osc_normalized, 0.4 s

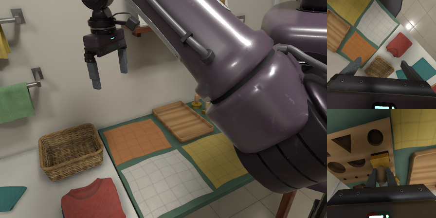R 231 -511 86, 24 -23 -94, 69 73 0, 24. L 512 -17 406, 0 0 -100, 0 100 0, 110. Base. Camera 102 451 648, 40 -76 -51, -89 -45 -4

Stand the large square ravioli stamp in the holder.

[0.005, 0.003, -0.053, 0.000, 0.000, 0.000, 1.00, 0.000, 0.000, 0.000, 0.000, 0.000, 0.000, -1.00, 0.000, 0.000, 0.000]
